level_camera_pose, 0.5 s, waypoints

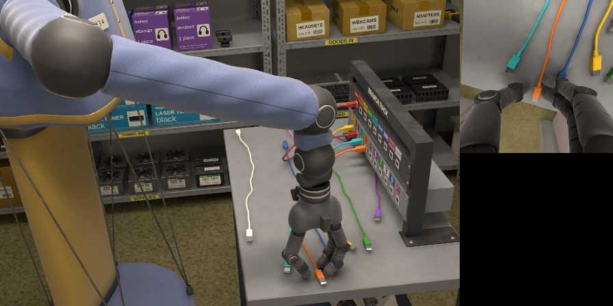R 127 779 877, 1 100 -3, 94 0 35, 22, tips 0 -23 176, 15 22 178, -15 22 178. Base. Camera 802, -3 49 87, 100 7 0
R532695469501600497594500535022t500500500i500500500m500500500 B500500500

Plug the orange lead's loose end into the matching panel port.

R533695470501600497599500517022i500501500
